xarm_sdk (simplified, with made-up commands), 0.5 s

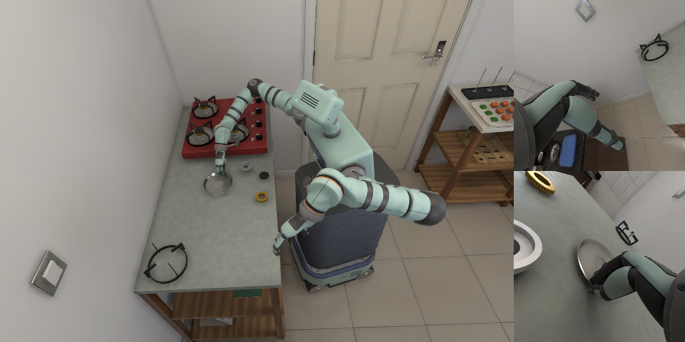R 535 -245 13, 6 11 -99, 49 86 13, 0, tips 12 31 104, 19 43 104, 5 45 105. L 400 427 385, 0 0 -100, -97 -25 0, 81, tips 13 10 103, 18 -89 104, 3 -90 105. Base. Camera 530 816 1118, -11 -67 -73, -96 26 -9
right.set_servo_cartesian([534.8, -245.4, 13.4, 172.7, -0.1, 150.7])
right.set_gripper_position(2)
right.move_thumb(12.4, 31.4, 104.1)
right.move_index(19.0, 43.2, 104.5)
right.move_middle(4.7, 45.2, 104.8)
left.set_servo_cartesian([399.6, 427.1, 384.7, -179.9, 0.1, -75.2])
left.set_gripper_position(850)
left.move_thumb(12.7, 10.3, 103.3)
left.move_index(17.8, -89.0, 104.3)
left.move_middle(3.5, -89.5, 105.2)
base.move(0.0, 0.0, 0.0)

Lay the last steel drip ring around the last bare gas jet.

right.set_servo_cartesian([536.0, -244.7, 23.8, 172.9, -0.1, 150.6])
right.set_gripper_position(0)
right.move_thumb(14.8, 51.8, 95.3)
right.move_index(17.5, 35.3, 101.1)
right.move_middle(4.3, 36.7, 100.3)
left.set_servo_cartesian([399.8, 427.1, 384.7, -179.9, 0.2, -75.2])
base.move(0.1, 0.0, 0.0)
